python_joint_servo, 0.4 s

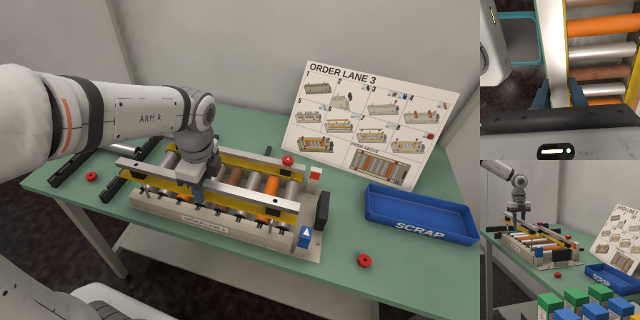R joints 4 -7 127 0 61 -97, 388 -23 140, 0 0 -100, 100 6 0, 31. Torso joints 387. Base. Camera 68 -235 616, 66 25 -71, 36 -93 1
arm.servo_j([0.068, -0.123, 2.208, -0.003, 1.057, -1.695])
arm.gripper.move(0.031)
torso.move(0.387)
base.move(0.000, 0.000, 0.000)

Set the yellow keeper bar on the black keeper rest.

arm.servo_j([0.062, -0.111, 2.178, -0.003, 1.076, -1.689])
arm.gripper.move(0.000)
